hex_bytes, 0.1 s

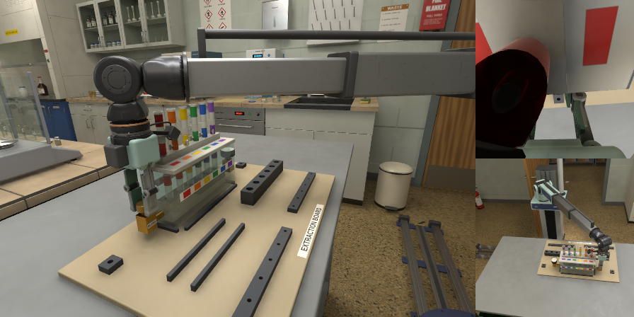R -187 235 435, 0 100 0, 87 0 -50, 26. Base. Camera 1193, -1 32 95, 100 3 0

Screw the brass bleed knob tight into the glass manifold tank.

8007FF7FA80180293FFFF800800800
